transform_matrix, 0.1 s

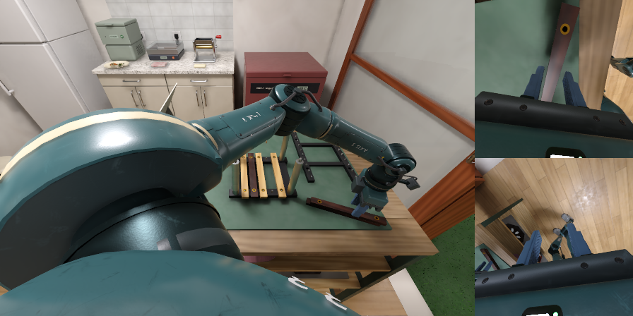R 388 -391 321, 0 1 -100, -73 -68 0, 46. L 563 142 53, 0 1 -100, -81 -59 0, 34. Base. Head 57 43. Camera 74 70 568, 40 62 -68, 84 -54 0
right matrix: 0.684 -0.729 -0.005 0.388 -0.729 -0.684 0.008 -0.391 -0.009 -0.002 -1.000 0.321; gripper: 0.046
left matrix: 0.591 -0.807 -0.002 0.563 -0.807 -0.591 0.009 0.142 -0.008 -0.003 -1.000 0.053; gripper: 0.034
base: 0.000 0.000 0.000
head: 0.999 0.750

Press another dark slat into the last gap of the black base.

right matrix: 0.684 -0.729 -0.005 0.388 -0.729 -0.684 0.008 -0.391 -0.009 -0.002 -1.000 0.322
left matrix: 0.591 -0.807 -0.002 0.563 -0.806 -0.591 0.008 0.142 -0.008 -0.003 -1.000 0.040
head: 0.997 0.749
